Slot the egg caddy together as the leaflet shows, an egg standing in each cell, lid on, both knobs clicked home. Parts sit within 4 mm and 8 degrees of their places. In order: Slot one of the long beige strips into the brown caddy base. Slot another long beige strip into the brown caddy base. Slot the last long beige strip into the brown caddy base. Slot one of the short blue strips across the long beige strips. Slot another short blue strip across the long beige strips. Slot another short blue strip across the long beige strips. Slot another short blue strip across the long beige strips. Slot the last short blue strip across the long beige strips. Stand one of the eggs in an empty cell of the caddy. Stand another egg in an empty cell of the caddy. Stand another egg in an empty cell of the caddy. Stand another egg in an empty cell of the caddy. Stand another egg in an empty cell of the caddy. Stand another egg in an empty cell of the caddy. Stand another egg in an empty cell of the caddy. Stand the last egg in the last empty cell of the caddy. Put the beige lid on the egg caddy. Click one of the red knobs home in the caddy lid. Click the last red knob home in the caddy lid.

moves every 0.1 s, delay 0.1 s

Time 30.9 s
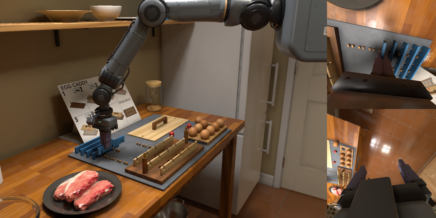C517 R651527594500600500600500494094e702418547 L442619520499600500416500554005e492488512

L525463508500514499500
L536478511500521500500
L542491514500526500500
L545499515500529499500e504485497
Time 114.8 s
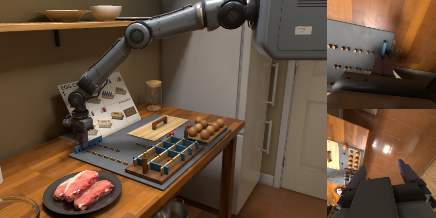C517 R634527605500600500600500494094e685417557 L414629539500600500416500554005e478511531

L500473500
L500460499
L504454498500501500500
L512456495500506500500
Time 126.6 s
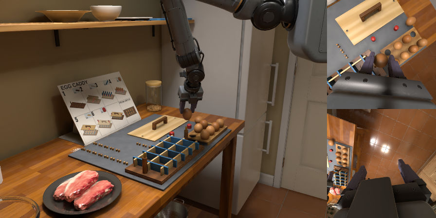C517 R659527589500600500600500494094e710417541 L524595555490588546598500521040e504466500

L469509458
L469511458
L470512458
L469512459
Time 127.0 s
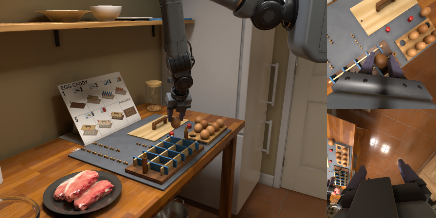C517 R659527589500600500600500494094e710417541 L511598537490588546598500521040e506462498

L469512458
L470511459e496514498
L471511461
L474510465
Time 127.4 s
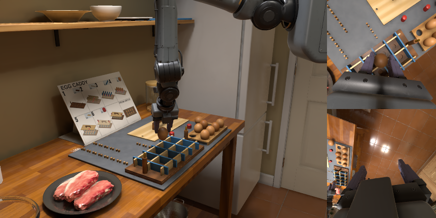C517 R659527589500600500600500494094e710418541 L497603519490588546598500521040e504467499

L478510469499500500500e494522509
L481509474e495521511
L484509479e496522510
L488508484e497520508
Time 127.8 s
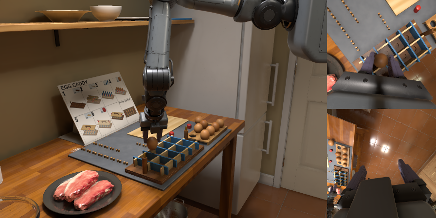C517 R659527589500600500600500494094e710418541 L487608505491589545598500521040e501478502

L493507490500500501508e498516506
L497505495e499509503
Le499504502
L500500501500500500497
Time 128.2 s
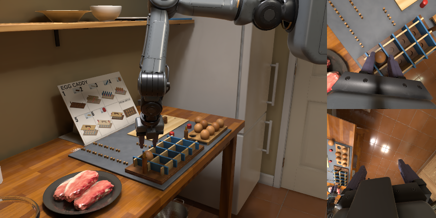C517 R659527589500600500600500494094e710418541 L485610502490589545598501521038e500483504

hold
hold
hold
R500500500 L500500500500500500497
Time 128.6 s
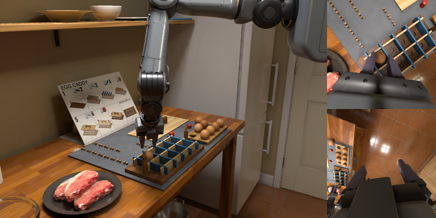C517 R659527589500600500600500494094e710417542 L485610502490589545598501521034e500483504

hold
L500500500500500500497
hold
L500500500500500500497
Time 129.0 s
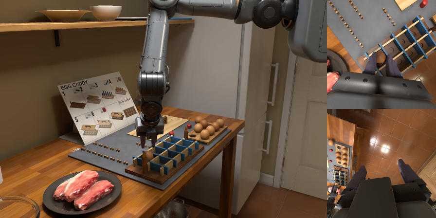C517 R659527589500600500600500494094e710417542 L485610502490589545598501521028e500483504

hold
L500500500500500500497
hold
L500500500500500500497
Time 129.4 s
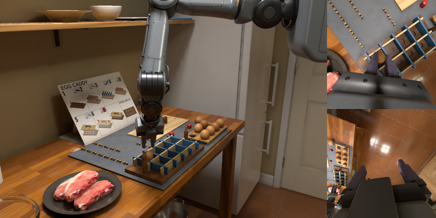C517 R659527589500600500600500494094e710417542 L485610502490589545598501521022e500483504

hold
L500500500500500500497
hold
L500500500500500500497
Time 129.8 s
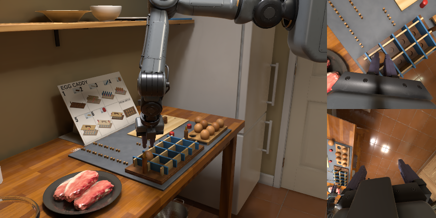C517 R659527589500600500600500494094e710417542 L485610502490589545598501521016e500483504

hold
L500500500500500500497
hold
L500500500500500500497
